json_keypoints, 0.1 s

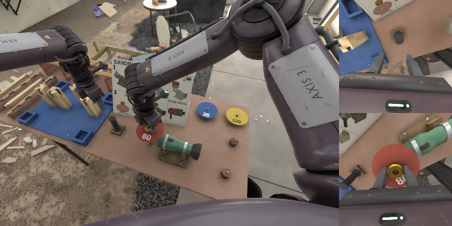R 474 16 175, 0 -1 -100, -81 -59 0, 38. L 592 218 227, 0 0 -100, -78 -62 0, 52. Base. Camera 132 -11 723, 59 -10 -80, -16 -99 0
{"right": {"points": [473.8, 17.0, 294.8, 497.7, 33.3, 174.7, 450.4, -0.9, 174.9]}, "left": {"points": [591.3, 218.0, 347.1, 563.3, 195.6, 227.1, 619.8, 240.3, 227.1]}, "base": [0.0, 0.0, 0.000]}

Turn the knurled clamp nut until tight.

{"right": {"points": [473.3, 16.7, 295.2, 496.9, 20.1, 175.2, 449.7, 13.2, 175.2]}, "left": {"points": [590.8, 218.1, 347.3, 562.8, 195.8, 227.3, 619.3, 240.5, 227.4]}, "base": [0.0, 0.2, 0.000]}
